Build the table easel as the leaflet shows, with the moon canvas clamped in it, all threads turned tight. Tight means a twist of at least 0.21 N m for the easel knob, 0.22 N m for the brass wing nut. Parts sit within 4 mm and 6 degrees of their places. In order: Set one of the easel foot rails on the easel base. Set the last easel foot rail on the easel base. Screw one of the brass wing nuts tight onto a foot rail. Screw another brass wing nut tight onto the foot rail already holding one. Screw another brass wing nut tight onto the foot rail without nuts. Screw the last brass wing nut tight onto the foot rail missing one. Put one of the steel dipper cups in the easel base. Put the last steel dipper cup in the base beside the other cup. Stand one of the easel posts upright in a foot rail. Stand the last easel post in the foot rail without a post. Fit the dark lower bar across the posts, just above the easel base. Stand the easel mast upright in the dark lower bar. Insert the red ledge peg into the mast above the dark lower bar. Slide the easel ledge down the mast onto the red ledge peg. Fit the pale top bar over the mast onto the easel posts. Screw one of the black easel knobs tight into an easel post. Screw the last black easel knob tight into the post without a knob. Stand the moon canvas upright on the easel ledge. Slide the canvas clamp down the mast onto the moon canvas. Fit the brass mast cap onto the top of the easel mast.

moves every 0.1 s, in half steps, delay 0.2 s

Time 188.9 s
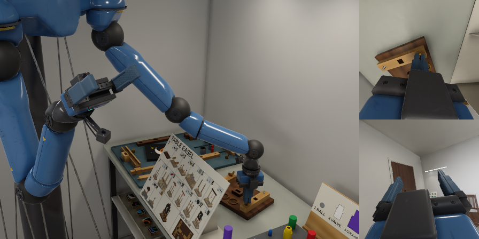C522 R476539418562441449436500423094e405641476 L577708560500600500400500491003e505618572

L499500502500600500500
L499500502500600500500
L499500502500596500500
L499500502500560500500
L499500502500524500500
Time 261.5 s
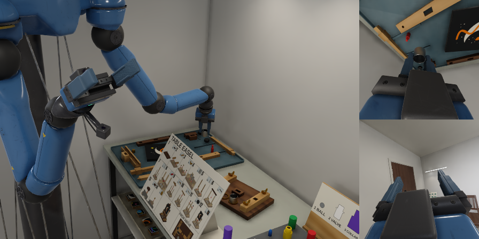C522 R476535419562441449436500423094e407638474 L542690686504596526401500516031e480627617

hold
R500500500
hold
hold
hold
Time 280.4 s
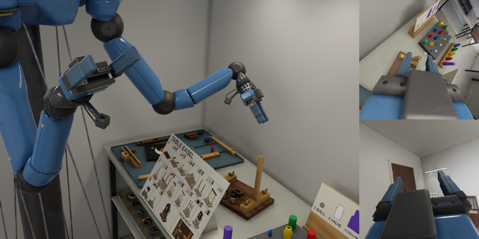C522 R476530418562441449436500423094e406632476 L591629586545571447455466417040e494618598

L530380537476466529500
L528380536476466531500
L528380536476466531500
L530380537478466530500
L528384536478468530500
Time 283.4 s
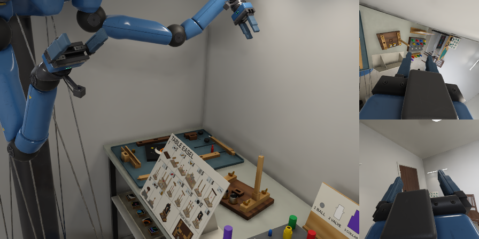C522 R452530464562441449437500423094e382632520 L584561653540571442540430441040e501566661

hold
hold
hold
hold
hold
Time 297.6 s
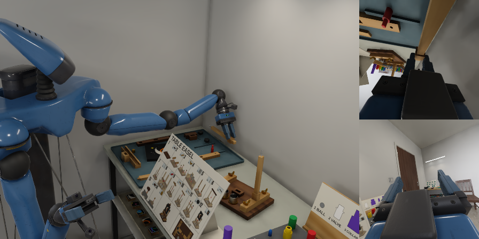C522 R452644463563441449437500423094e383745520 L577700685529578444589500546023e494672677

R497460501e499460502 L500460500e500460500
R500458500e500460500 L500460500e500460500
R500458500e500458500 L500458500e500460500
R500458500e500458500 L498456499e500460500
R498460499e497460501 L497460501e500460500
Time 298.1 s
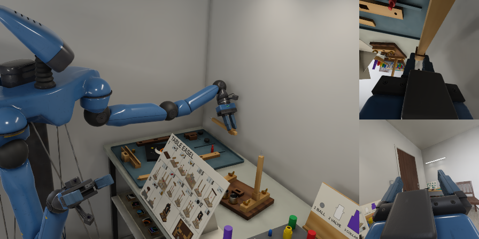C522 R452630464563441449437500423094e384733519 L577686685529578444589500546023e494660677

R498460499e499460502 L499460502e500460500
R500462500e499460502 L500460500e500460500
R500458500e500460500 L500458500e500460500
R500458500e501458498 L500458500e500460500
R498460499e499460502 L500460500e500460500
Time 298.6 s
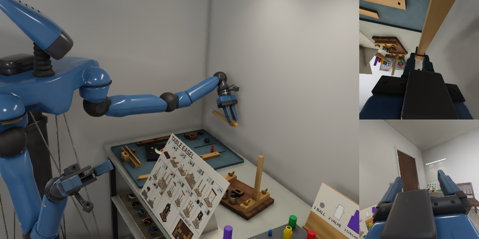C522 R452619463563441449437500423094e383722519 L577675685529578444589500547023e494648677

R498460499e497460501 L500460500e500460500
R500458500e500458500 L498456499e500460500
R500458500e500458500 L498456499e500460500
R500460500e499460502 L500458500e500460500
R497460501e499460502 L500460500e500460500
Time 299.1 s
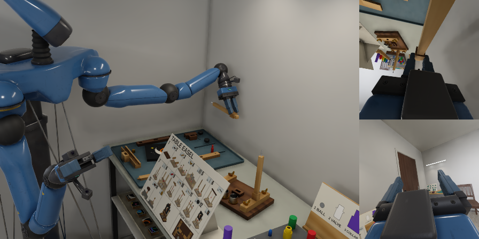C522 R452607463563441449437500423094e383710519 L577663685529578444589500546023e494637677

R497460501e499460502 L500460500e500460500
R500458500e500460500 L500458500e500460500
R500462500e499460502 L500460500e500462500
R500468500e493464506 L500468500e500466500
R498478499e490470509 L498478499e498474499
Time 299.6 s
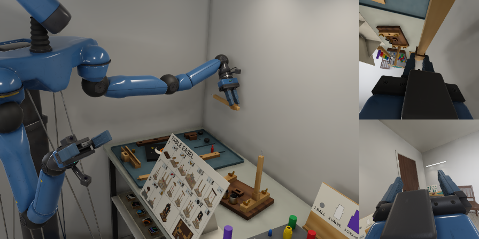C522 R452597464563441449437500423094e383699519 L577653685529578444589500546023e494626677

R500488500e493484506 L499488502
R500496500
L500496500
hold
hold
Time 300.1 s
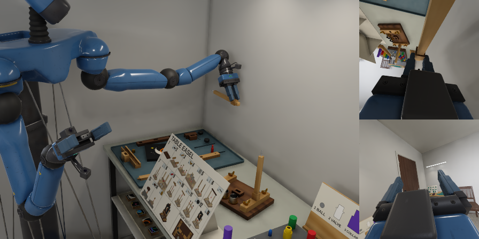C522 R452591464563441449437500423094e382693521 L577648686529578444589500546023e494620677

hold
R498496499
R500490500e500492500 L500490500e500492500
R500482500e500482500 L500480500e500482500
R498472499e499472502 L500470500e500472500
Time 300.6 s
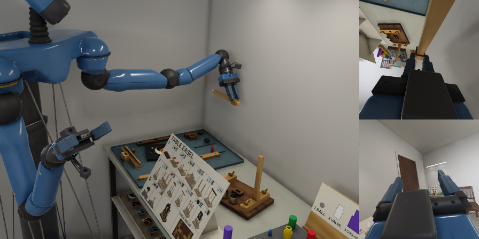C522 R452590463563441449437500423094e382693520 L577647685529578444589500546023e494620677

R498464499e499464502 L498464499e500466500
R497456501e503458499 L497454501e500458500
R500450500e508456492 L497448501e500454500
R500450500e507456494 L500450500e500454500
R500454500e503458497 L500454500e500456500
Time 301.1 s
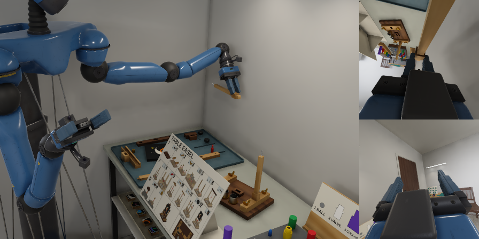C522 R452582463563441449437500423094e382685520 L577638685529578444589500546023e494612677

R500458500e501460498 L500458500e500458500
R498460499e499460502 L500462500e500462500
R497460501e497460501 L498460499e500462500
R497458501e500460500 L498456499e500460500
R500460500e500460500 L500458500e500460500
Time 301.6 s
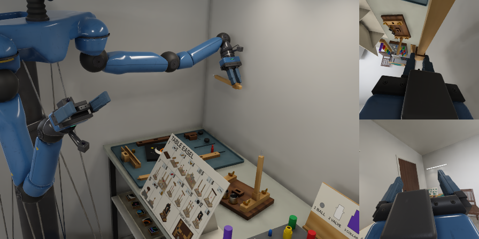C522 R452569463563441449437500423094e384673519 L577625685529578444589500547023e494599677

R500462500e497460501 L500462500e500462500
R500460500e499460502 L500460500e500460500
R500458500e501458498 L500458500e500458500
R498460499e500460500 L500458500e500460500
R498460499e500460500 L498458499e500462500
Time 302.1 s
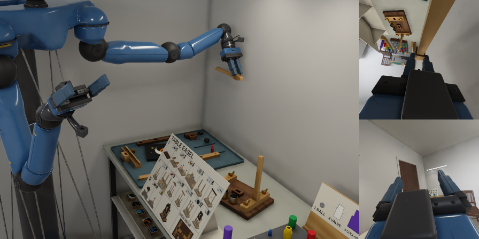C522 R452557464563441449437500423094e383662519 L577614685529578444589500546023e494588677

R498460499e499460502 L498460499e500462500
R500458500e500458500 L500458500e500460500
R500460500e500460500 L499460502e500458500
R500462500e499460502 L499460502e500460500
R498458499e500460500 L500458500e500460500
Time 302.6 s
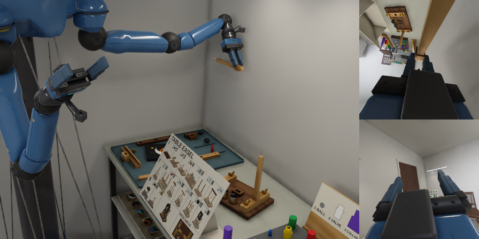C522 R452546463563441449437500423094e383650519 L577602685529578444589500546023e494577677

R498456499e501458498 L500458500e500460500
R498458499e500460500 L498458499e500460500
R500462500e497460503 L498460499e500462500
R499468502e492462508 L500466500e500464500
R499476502e490468509 L500476500e498472499
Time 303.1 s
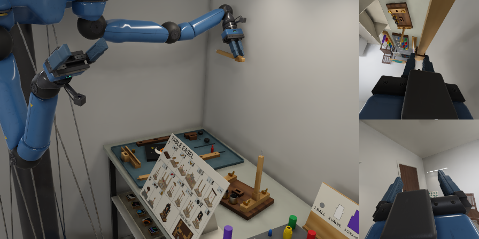C522 R452535463563441449437500423094e384639519 L577591685529578444589500546023e494566677

R500486500e494482504 L500486500e500484500
hold
hold
L500496500
hold
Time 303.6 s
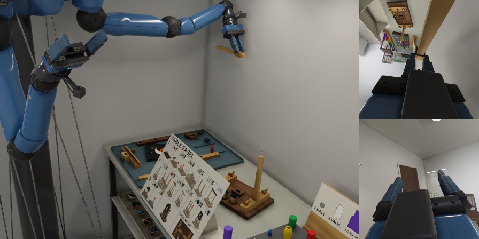C522 R452531464563441449437500423094e382633521 L577587685529578444589500546023e494560677

hold
L492508492502506495500
R497498501 L487524481506514487500
L478550462508526477500
L469568447513538466500
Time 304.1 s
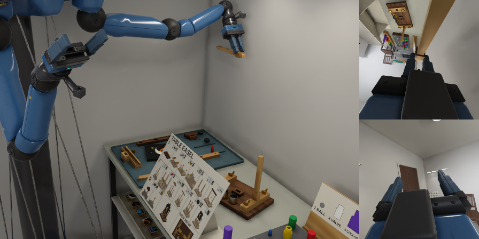C522 R452531463563441449437500423094e382633521 L577587685530578444589498545023e494562676

L462582437518546460500
L458588431519550456500
L455590428522550455500
L455592428522550455500
L456592430522550455500
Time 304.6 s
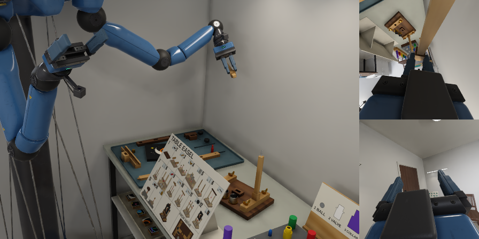C522 R452531464563441449437500423094e382633521 L568607670534575444593464508023e484595667

L456590430525550454500
L459592429526550452500
L464594429526550452500
L474594431527548453500
L485596430528550451500
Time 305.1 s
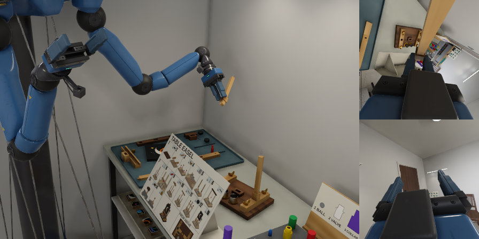C522 R452530464563441449437500423094e382633520 L556633650540572443560433457023e465620651

L496600430531552450500
L504602432532550448500
L507602431534550447500
L507602431534548447500
L508602432534548447500
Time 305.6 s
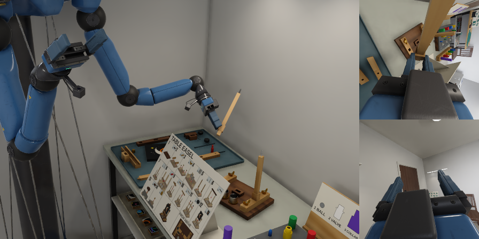C522 R452530463563441449437500423094e382633520 L553661631545568442498436424023e451629640

L508600432536548448500
L507594435535544450500
L505584443531538455500
L504566460524528467500
L504548476515516480500
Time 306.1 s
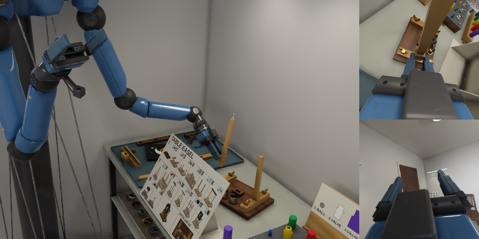C522 R452530463563441449437500423094e382633520 L555691610552563442436483425023e449631634

L503532488508508492500
L501518498
L500508500500500500500
hold
hold
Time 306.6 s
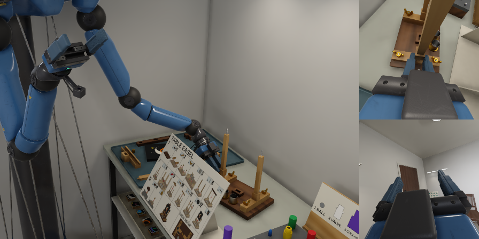C522 R452530464563441449437500423094e382633520 L556702605553562442427499432023e454629632

hold
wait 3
L502500501499500497500
L503500499
L503500499
L503504499
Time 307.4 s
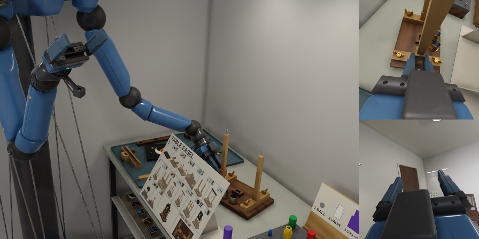C522 R452530464563441449437500423094e382633520 L556702605554561442427500432023e454629632

L500508500
L498508499
L500508500
L500508500
L499508502
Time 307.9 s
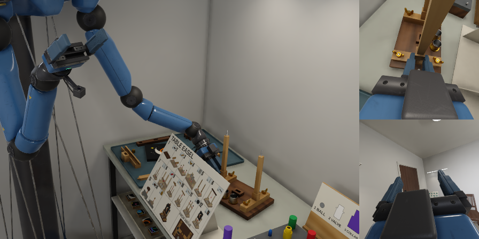C522 R452530464563441449437500423094e382633520 L556704605554561442427500432023e456628632

L499510502
L500510500
L500508500
L500508500
L500510500
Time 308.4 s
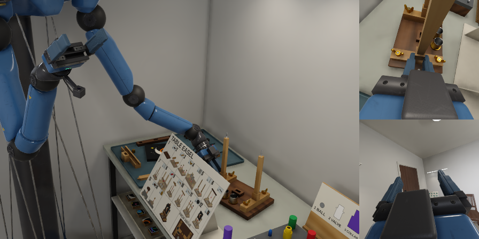C522 R452530463563441449437500423094e382633520 L556706605554561442427500432023e458627633

L500510500
L499508502
L499506502
hold
L499504502500500500500
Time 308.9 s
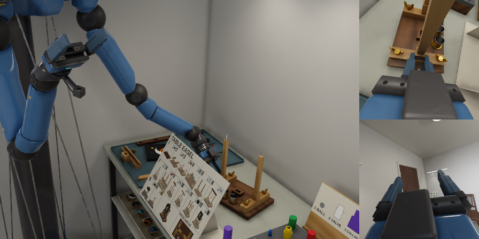C522 R452530463563441449437500423094e382633520 L556709605554561442427500432023e461625633

hold
hold
L502500501
hold
hold
hold
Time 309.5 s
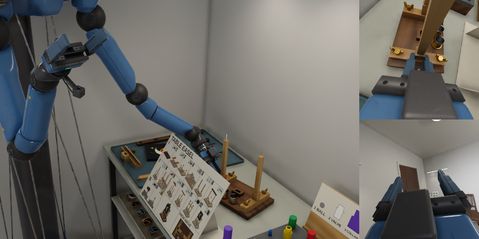C522 R452530463562441449437500423094e382633521 L556709605554560441426500432023e462625633

L500500500
hold
hold
hold
L500500500500500500510
L500500500500500500509
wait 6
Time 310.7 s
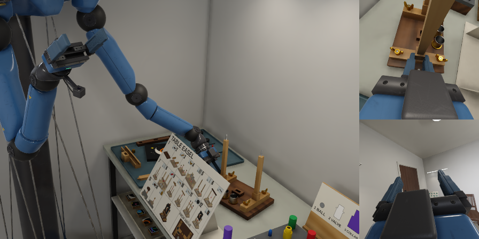C522 R452530464563441449437500423094e382633520 L556709605554561441426500432023e461625633

hold
hold
L499498502
L494496508
L486490516
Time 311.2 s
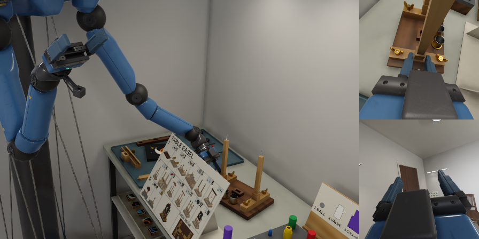C522 R452530464563441449437500423094e382633520 L556709605554561441427500432032e461625633

L476480524
L469474536500498504500
L460480550500492511500
L456492564500488520500
L446502581500482529500
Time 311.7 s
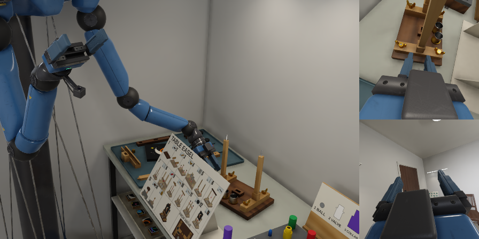C522 R452530464563441449437500423094e382633520 L551704612553562442428498431032e451630634

L439508598500476535500
L433510606501472538500
L433508608503470537500
L430508609505468537500
L432508610506468536500
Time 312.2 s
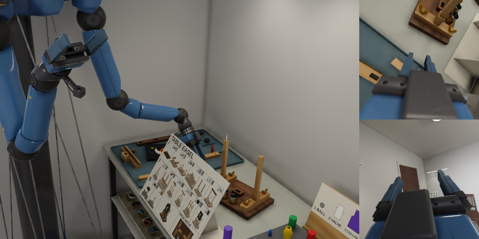C522 R452530464563441449437500423094e382633520 L534705637544577453447480418032e440633637

L432510610507466534500
L430508609507464534500
L430508609510464533500
L431506612510464531500
L431506612511464529500
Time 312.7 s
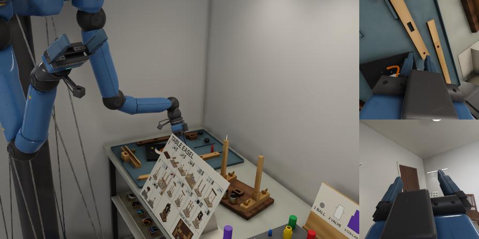C522 R452530463563441449437500423094e382633520 L515707667529591470485473405032e435634640

L431508612514464528500
L431506612516462527500
L433504608517462525500
L438504601517464521500
L445506589514470517500
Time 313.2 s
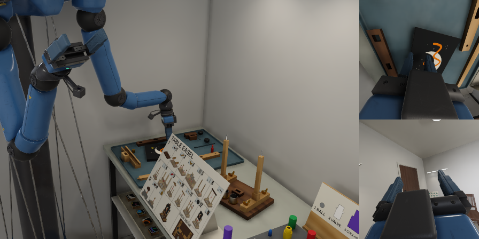C522 R452530464563441449437500423094e382633520 L495709698511599489525486404032e436633647

L461510564512478512500
L477514538508488508500
L492516518
L500516504502498501500
hold
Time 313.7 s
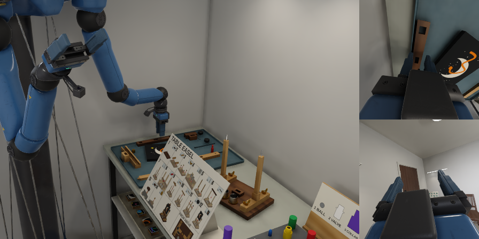C522 R452530464563441449437500423094e382633520 L484712716501600500546499411032e437630654

L500502500
hold
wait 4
L503500499
hold
hold
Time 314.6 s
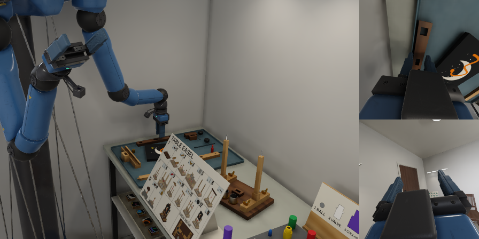C522 R452530464563441449437500423094e382633520 L484714716501600500546500411032e438630655

L500498500500500500506
hold
hold
hold
hold
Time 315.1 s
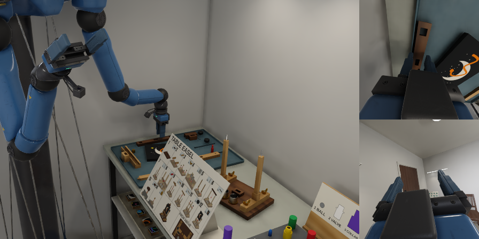C522 R452530464563441449437500423094e382633520 L485714716501600500546500411035e438630655

L500506500
L500514500
L500520500
L500522500
L503516499
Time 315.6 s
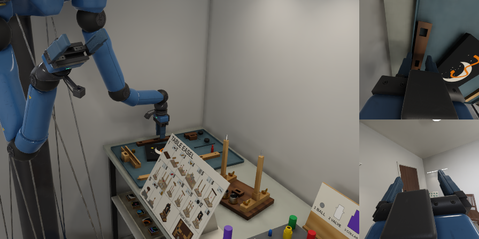C522 R452530464563441449437500423094e382633520 L485715716501600500546500411038e439630655

L503508497
L503502493
L505498489
L506498485
L506500485
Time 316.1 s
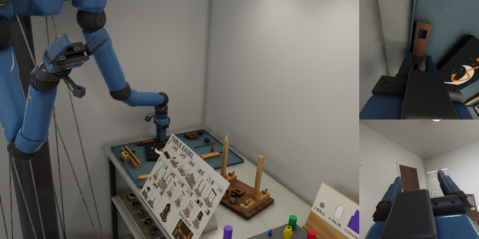C522 R452530464563441449437500423094e382633520 L485719715501600500546500411038e440629656

L504504491
L502508496
L500512500
L498514504
L498510504
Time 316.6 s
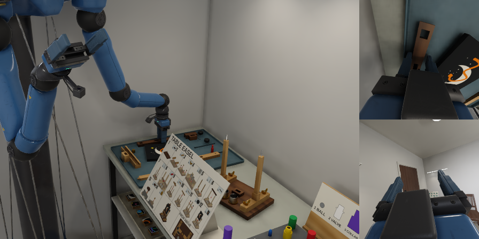C522 R452530463563441449437500423094e382633520 L487720712501600501546500411038e440630655

hold
hold
L500498500499500502462
hold
L500500500500500500500
hold
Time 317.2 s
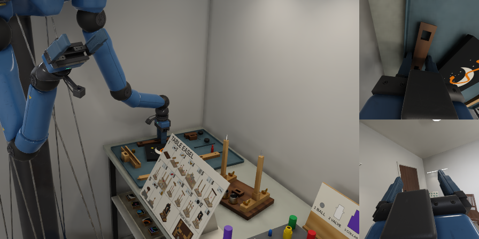C522 R452530464563441449437500423094e382633520 L486722713500600500546500411038e441629656

hold
hold
hold
L500492500
L500482500
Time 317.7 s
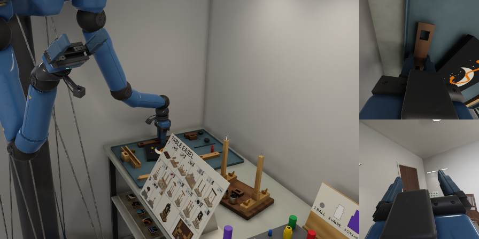C522 R452530464563441449437500423094e382633520 L486722713500600500546500411029e441629656

L503468499500498500500
L506454496500494500500
L518444488501482498500
L537438477502466496500
L554428467500452496500
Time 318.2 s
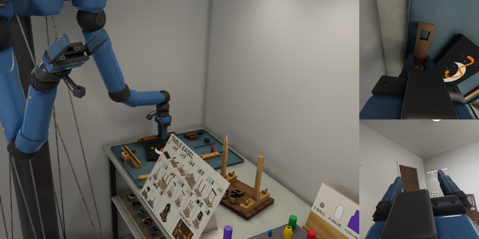C522 R452530464563441449437500423094e382633520 L488713712500600500550500413029e439630654

L568414460500440496500
L574408456498432495500
L577408455499430493500
L577408455499432493500
L576406457497432492500
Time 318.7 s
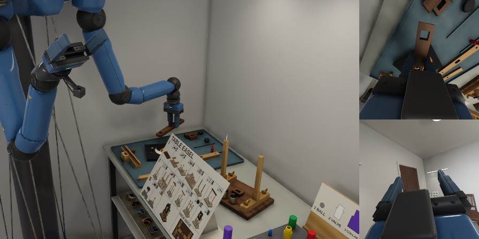C522 R452530464563441449437500423094e382633520 L504691702504600502587497451029e440631649

L574406456495430491500
L577406455495430491500
L575408454495432491500
L575406454495430491500
L571412457492434492500
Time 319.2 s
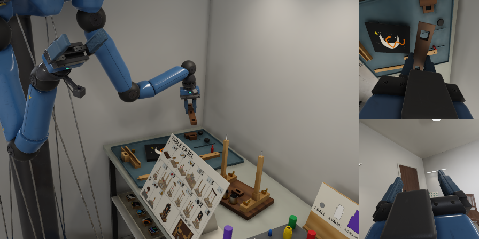C522 R452530464563441449437500423094e382633520 L525665689510599504598490515029e451628648

L567418462492440492500
L552436471494452493500
L533456480498468495500
L516478489499484497500
hold
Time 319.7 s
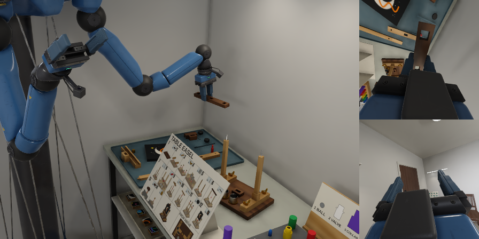C522 R452531463563441449437500423094e382633520 L543644679514599506576486564029e466620648

L500498500
hold
hold
B501499500
B504496500
B509492500
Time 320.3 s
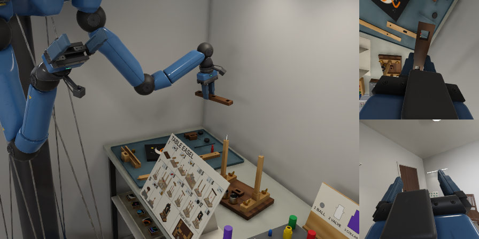C522 R452530464563441449437500423094e382633520 L544642678514599506573485567029e468619648

B514487500
B518483500
B522480500
B525477500
B528475499
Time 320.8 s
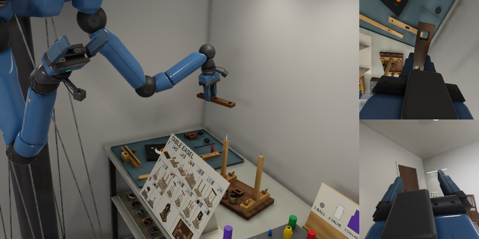C522 R455530455563441449437500423094e384633513 L546642670514599506573485567029e470619641

B530472499
B533470500
B534469500
B536468500
B536467500
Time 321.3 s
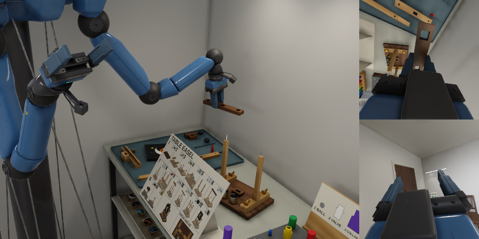C522 R460530436562441449436500423094e390633492 L552642650514599506573485567029e477619620

B536466500
B535467499
B535468499
B534470500
B531472500
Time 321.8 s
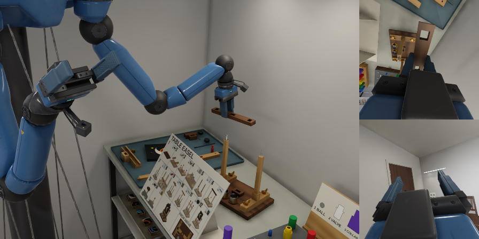C522 R468531406562441449436500423094e398633466 L561642621514599506573485567029e484619594

B528474500
B525477500
L498498504498498499500 B522480500
B519483500
B514487500
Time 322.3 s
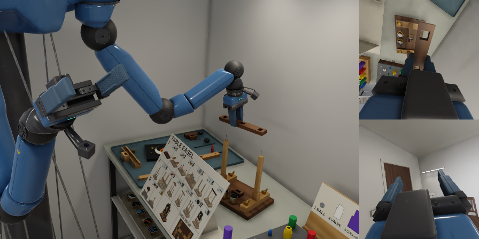C522 R474531387562441449436500423094e404633445 L567642601514599506573485567029e491619572

L498500504 B510491500
B506495500
hold
hold
hold
